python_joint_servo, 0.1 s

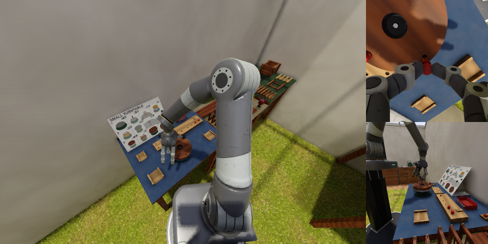R joints 8 33 40 123 -41 44 -128, 435 199 953, -8 1 -100, -98 19 8, 9, tips 0 -17 175, 30 99 175, 0 16 177, -30 99 175. Torso joints 836. Base. Camera 18 150 1703, 66 -6 -75, -9 -100 0
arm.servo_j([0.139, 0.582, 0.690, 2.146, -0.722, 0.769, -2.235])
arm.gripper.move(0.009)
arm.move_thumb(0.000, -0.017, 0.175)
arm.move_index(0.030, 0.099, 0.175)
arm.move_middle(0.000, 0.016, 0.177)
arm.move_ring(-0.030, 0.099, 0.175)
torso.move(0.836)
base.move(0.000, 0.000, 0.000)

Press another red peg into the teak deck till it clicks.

arm.servo_j([0.136, 0.599, 0.683, 2.137, -0.726, 0.770, -2.237])
arm.gripper.move(0.000)
arm.move_thumb(0.000, 0.008, 0.162)
arm.move_index(0.030, 0.098, 0.175)
arm.move_middle(0.000, -0.025, 0.153)
arm.move_ring(-0.030, 0.098, 0.175)
